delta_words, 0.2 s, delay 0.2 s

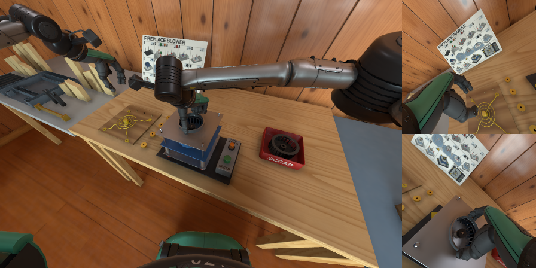R -36 317 337, 2 100 -1, 32 1 95, 83, tips 14 -1 125, 24 97 125, 6 97 126, -10 43 56, -22 42 51. L -315 252 465, 0 100 2, -18 2 -98, 38, tips 15 -20 124, 24 -73 125, 6 -74 125, -10 -40 66, -21 -39 60. Base. Head 4 41. Camera 481, -1 75 66, 100 1 0

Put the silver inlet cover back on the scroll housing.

R right 2 up 2 away 1 tipaway 0 close 15t502530499i498483502m500485499r500500500l500500500 L up 1 near 1 open 1t500501500i500500500m500500500r500500500l500500500 B500500500
